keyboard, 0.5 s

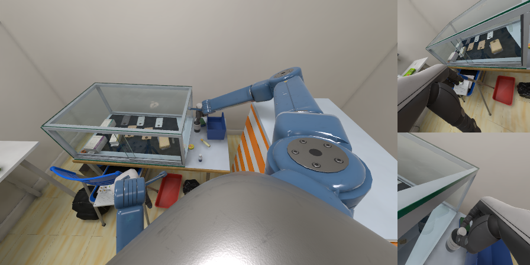R -13 752 887, -22 97 9, 0 -9 100, 8, tips 21 44 176, 23 87 178, 9 61 94, -14 58 83, -30 58 75. L -275 679 279, 0 100 0, 69 0 -72, 136, tips 21 15 175, 30 -148 177, 6 -149 178, -18 -150 173, -40 -147 146. Camera 936, 0 71 70, 100 0 0

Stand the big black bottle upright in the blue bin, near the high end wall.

R> d41 r85 e19 x8 middle 0 2 -4 ring 0 2 -2 little -1 1 -2
